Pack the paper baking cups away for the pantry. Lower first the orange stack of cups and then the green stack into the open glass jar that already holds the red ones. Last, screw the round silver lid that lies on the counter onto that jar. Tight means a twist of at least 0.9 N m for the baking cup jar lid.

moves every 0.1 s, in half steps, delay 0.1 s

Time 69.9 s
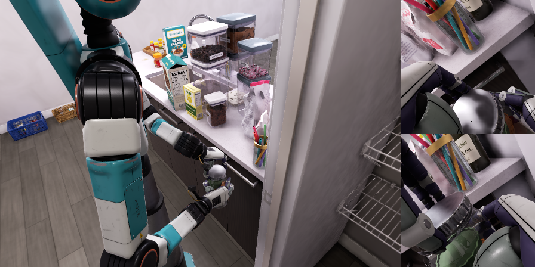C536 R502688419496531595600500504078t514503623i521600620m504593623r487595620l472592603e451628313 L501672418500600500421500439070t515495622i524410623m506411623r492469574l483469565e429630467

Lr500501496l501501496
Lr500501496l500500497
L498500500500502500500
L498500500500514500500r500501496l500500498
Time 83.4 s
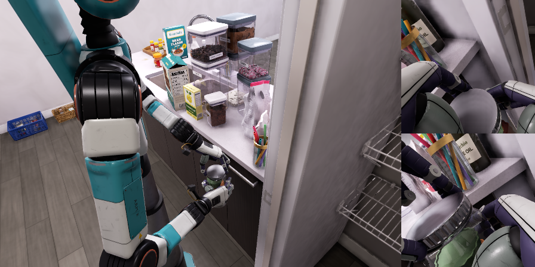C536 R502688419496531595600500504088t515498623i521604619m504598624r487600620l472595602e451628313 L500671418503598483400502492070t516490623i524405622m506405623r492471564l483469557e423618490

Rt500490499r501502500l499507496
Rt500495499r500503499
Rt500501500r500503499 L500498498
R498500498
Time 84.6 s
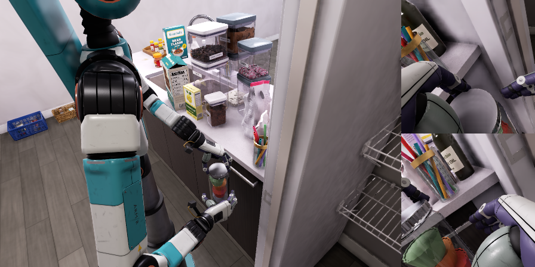C536 R503687399496531595600500504093t515490622i521603619m503605623r488605619l471602598e455621299 L504666417503599483400501492069t516490623i524405622m506405623r492471564l483469557e428618490

R500500486 L558420491502500500500
L560414487
L562412486502500500500e583492482
L562416488t502457486i498515502m500527497e585488481
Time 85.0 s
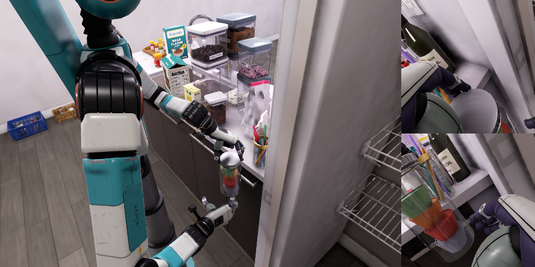C536 R503688397496531595600500504093t515490622i521603619m503605623r488605619l471602598e456620298 L518648415502599485400501492069t516490623i524405622m506405623r492471564l483469557e444617486

L566424490502500500500e581486478
L570438491e576482475
R498498500 L575456493e568480476
L577474498500500500500e557482477
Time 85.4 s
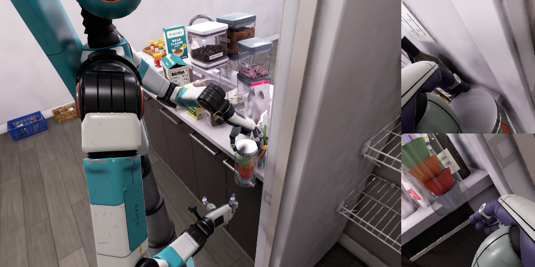C536 R503688397496531595600500504093t515490622i521603619m503605623r488605619l471602598e456620298 L531636413502599485400501492069t516489623i523405622m506405623r492471564l483469557e457615483

L582488502e551482478
L584496507e547482482
R498500500 L575500512e538484487
L562500516e530484490
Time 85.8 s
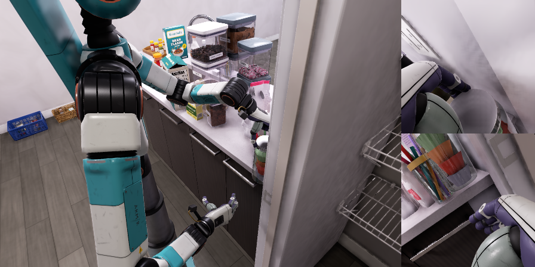C536 R503688398496531595600500504093t515490622i521603619m503605623r488605619l471602598e456620298 L551634414501599485400500493069t516489623i523405622m506405623r492471564l483469557e470610477

L552500521e521484497
L543504524
L535508523
L526512517
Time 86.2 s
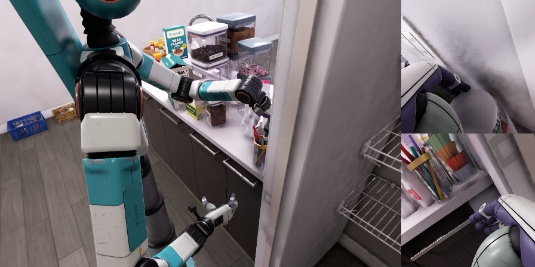C536 R503688398496531595600500504093t515490622i521603619m503605623r488605619l471602598e456620298 L560635418501599485400500492069t516489623i523405622m506405623r492471564l483469557e474607477

L515514510
L505514505
L502510502
L500504500
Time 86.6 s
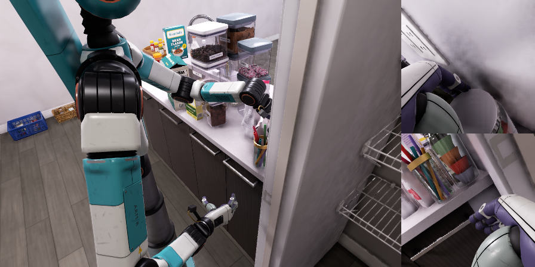C536 R503688397496531595600500504093t515490622i521603619m503605623r488605619l471602598e456620298 L564639420501599485400500493069t516489623i523405622m506405623r492471564l483469557e474607476

L498500500
hold
hold
Lt502459488i499514502m501526497
L498502500t500479497i499507502m501513500r500500499
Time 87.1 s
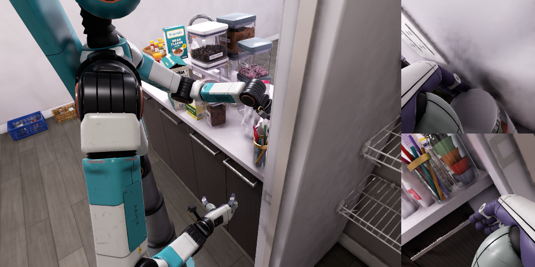C536 R503688397496531595600500504093t515490622i521603619m503605623r488605619l471602598e456620298 L564639420502599485400501492070t516489623i523405622m506405623r492471564l483469557e474608476

Lt500501500i500499500m499500500r500500499
Lm500499500r499500500
Li500499500m500499500r499500500
Lt501499500i500499500m500499500r500500499
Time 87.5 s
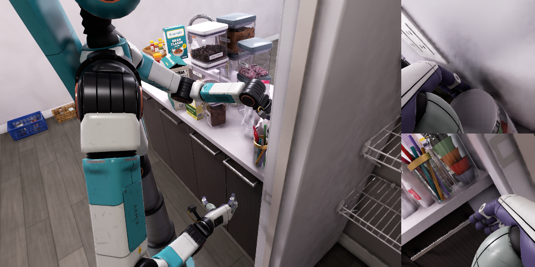C536 R503688397496531595600500504093t515490622i521603619m503605623r488605619l471602598e456620298 L564640420502599485400501492074t515493623i524403621m505404623r492471564l483469557e474608476

Lt501500500i500499500m500499500r500500499
R498498500 Lt501505500i500495499m500495500r500500501l500500501
Lt500513500i500493498m501492500r499499505l500500506
Lr499499506l500500505
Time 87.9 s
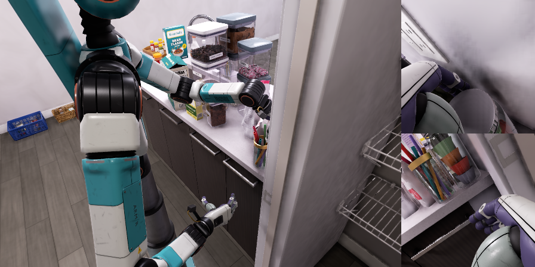C536 R502687398496531595600500504093t515490622i521603619m503605623r488605619l471602598e456620298 L563640420502599485400501492080t516495623i524400620m505400623r492471565l482469557e473608476

Lt499508499i500498499l500499509
L502494498t500502499m500500499r500500506l500499504
L500486498i500502501m500502500r500500506
L498470500i500502501l501500505
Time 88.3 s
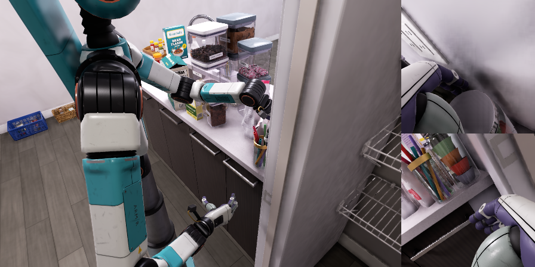C536 R503687398496531595600500504093t515490622i521603619m503605623r488605619l471602598e456620298 L564639420502599485400500493093t515505622i524397619m506396623r492470573l482469565e474608476

L494454501i500502501m500503500r500498504l500499506
L484438502i500502501
L469428502i500502501m500502500l500499502
L455424502m500501500l500499501
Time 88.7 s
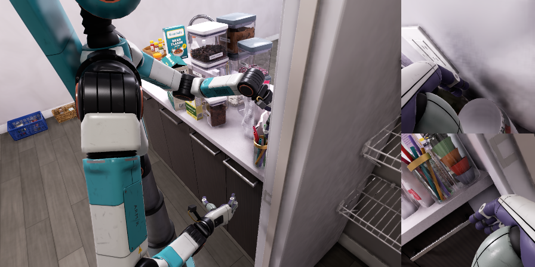C536 R503687398496531595600500504093t515490622i521603619m503605623r488605619l471602598e456620298 L560626420502599485400501492090t515505622i524400620m506399623r492468578l482468570e475605478

L443422505e500480528
L438428508l500500501
L440436511
L450450510
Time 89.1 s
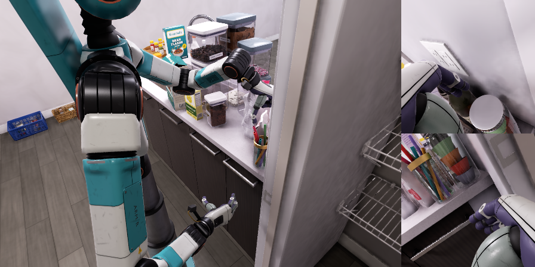C536 R503687398496531595600500504093t515490622i521603619m503605623r488605619l471602598e456620298 L547610422502599485400501492090t515505622i523401621m506400623r492468579l482468571e475601484

L465468506
L481482504
hold
hold
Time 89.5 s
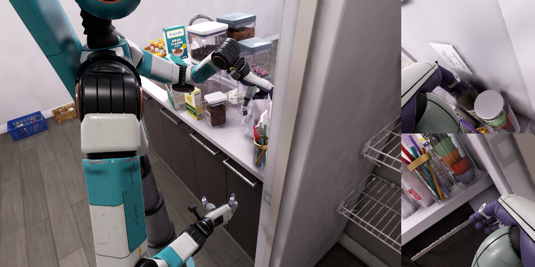C536 R503687398496531595600500504093t515490622i521603619m503605623r488605619l471602598e456620298 L542606423502599485400501492090t515505622i523401621m506400623r492468579l482468571e474600486

hold
hold
hold
hold
